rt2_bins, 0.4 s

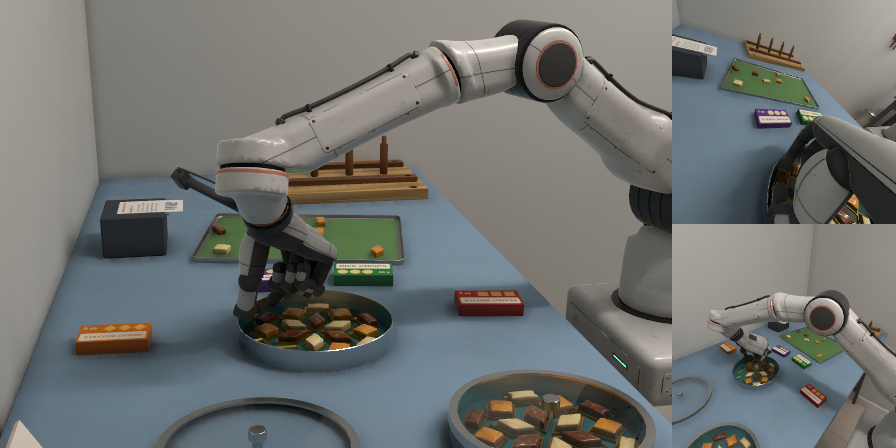R 697 23 20, 17 -12 -98, -62 -79 -1, 17, tips 25 38 155, 25 90 157, 9 63 92, -15 60 82, -31 59 74. Base. Camera 777 1225 526, -14 -94 -30, -99 15 0

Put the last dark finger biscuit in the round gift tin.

0 129 125 148 128 130 137 212 127 127 127 127 133 127 128 128 137 128 126 135 128 125 134 128 128 128
